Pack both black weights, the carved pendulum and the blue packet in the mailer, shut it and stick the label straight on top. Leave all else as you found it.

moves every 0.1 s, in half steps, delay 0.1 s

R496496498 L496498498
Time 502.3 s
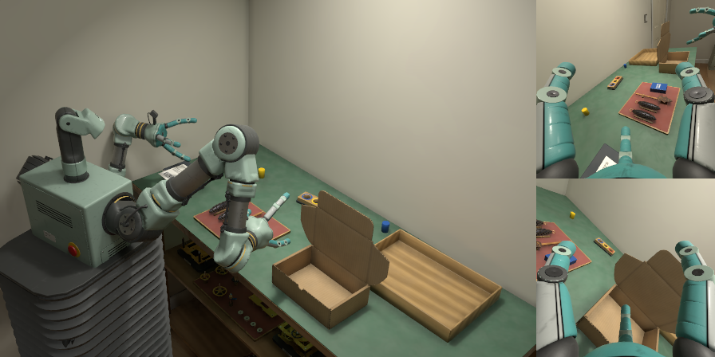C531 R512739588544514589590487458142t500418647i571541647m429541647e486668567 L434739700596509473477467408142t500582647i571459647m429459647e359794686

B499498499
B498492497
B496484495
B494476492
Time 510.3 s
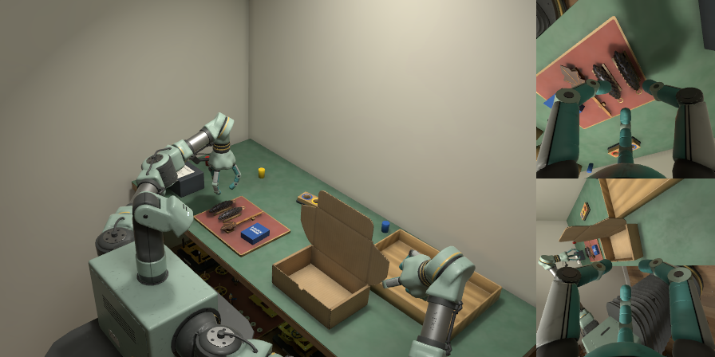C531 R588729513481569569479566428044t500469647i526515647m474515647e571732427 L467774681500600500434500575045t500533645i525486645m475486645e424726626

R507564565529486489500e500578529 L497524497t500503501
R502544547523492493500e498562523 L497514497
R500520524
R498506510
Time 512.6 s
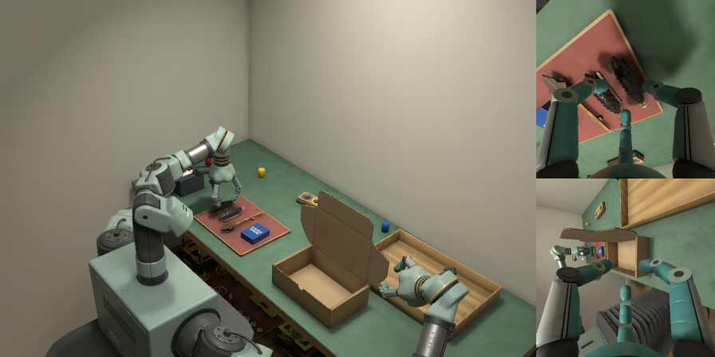C531 R590741525478558579490579439044t500469647i526515647m474515647e571748431 L467787681500600500436500576056t500536646i531482646m469482646e422733627

L497536497
L499524497
hold
hold
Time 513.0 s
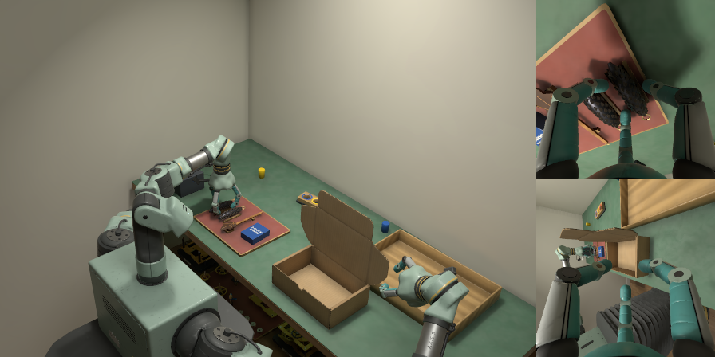C531 R590741525478558579490579439044t500469647i526515647m474515647e571748431 L467794680500600500436500577056t500536646i531482646m469482646e421738626

hold
Lt500496500i497502500m503502500
Lt500488500i490506500m510506500
hold
Lt500488500i490506500m510506500
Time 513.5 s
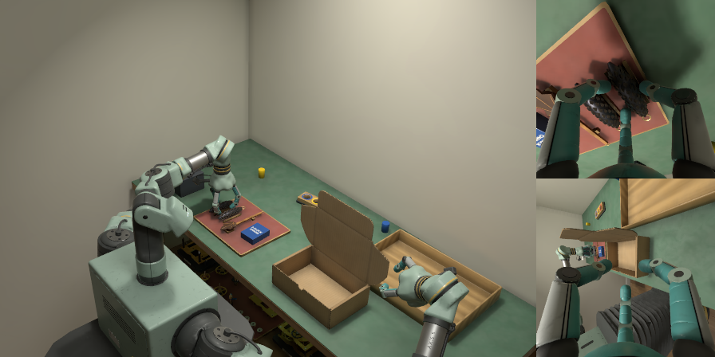C531 R590741525478558579490579439044t500469647i526515647m474515647e571748431 L467794680500600500436500577043t500529647i526485646m474485646e421738626

Lt500498499i495503500m505503500
Lt500487494i487509493m514509493
R498498499 Lt500475487i474517482m526517482
Lt500466481i468522474m532521474
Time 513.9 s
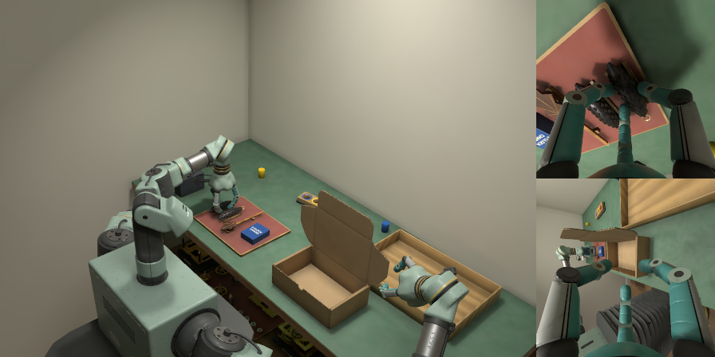C531 R590741525478558579490579439044t500469647i526515647m474515647e571748431 L467794680500600500436500577031t500527647i518487645m483487645e421738626

Lt500467481i477521481m522520481
Lt500466482i481519484m519519484
hold
hold
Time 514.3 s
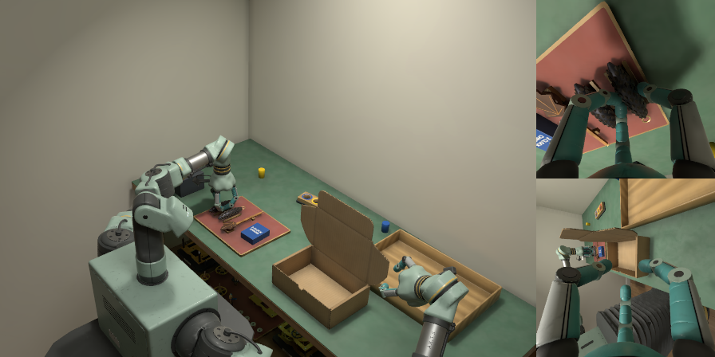C531 R590741525478558579490579439044t500469647i526515647m474515647e571748431 L467794680500600500436500577019t500527647i506489640m494489640e421738626

hold
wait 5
L499480497
L500464496
L502440490
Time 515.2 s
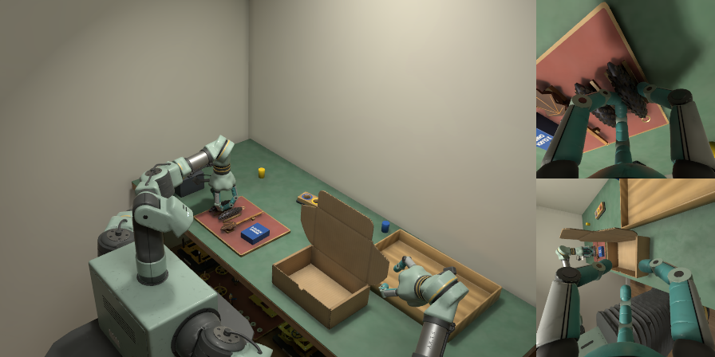C531 R590741525478558579490579439044t500469647i526515647m474515647e571748431 L467793681500600500436500577019t500527647i506489640m494489640e421738626

L511426476
L531424446
L554436412
L575454380
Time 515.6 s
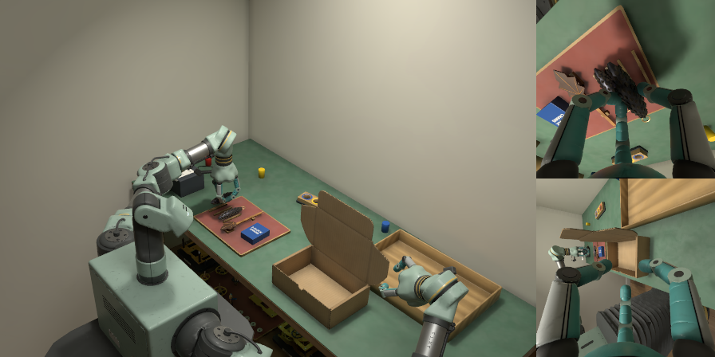C531 R590741525478558579490579439044t500469647i526515647m474515647e571748431 L471782675500600501436500577019t500527647i506489640m494489640e419733627

L586464366
L592468358
L593468356e552488493
L593468356
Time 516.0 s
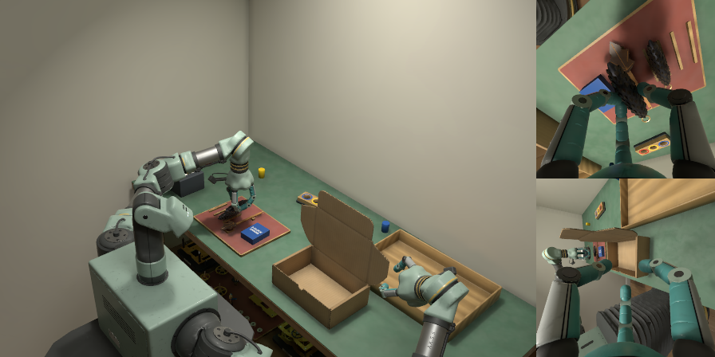C531 R590741525478558579490579439044t500469647i526515647m474515647e571748431 L486776652500600501436499577019t500527647i506489640m494489640e420732627

L593470356
L594474358
L597478362498498499500e598488475
L601484366
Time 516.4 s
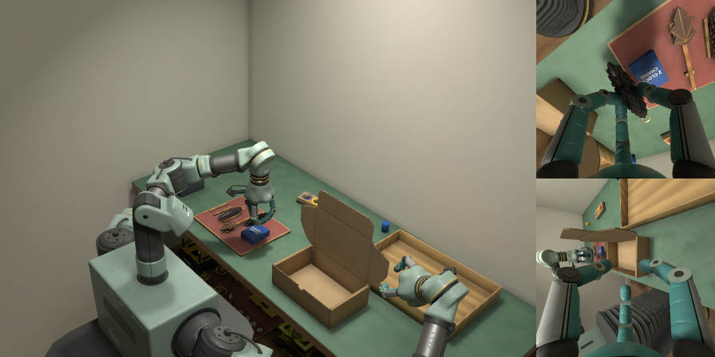C531 R590741525478558579490579439044t500469647i526515647m474515647e571748431 L503771627500600501436499577019t500527647i506489640m494489640e432730625

L605490368
L609496370
L609498374498500499500
L600500383
